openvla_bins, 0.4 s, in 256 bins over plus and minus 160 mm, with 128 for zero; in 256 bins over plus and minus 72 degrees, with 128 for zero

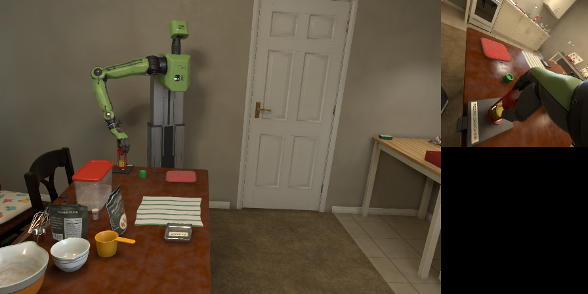R -603 18 2110, -5 97 23, 81 17 -57, 50, tips 22 15 125, 21 79 126, 4 81 126, -13 76 121. Base. Camera 773, 6 -96 -28

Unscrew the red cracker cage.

128 128 127 131 137 131 151 131 113 130 129 139 129 128 137 129 128 133 128 128 128 128
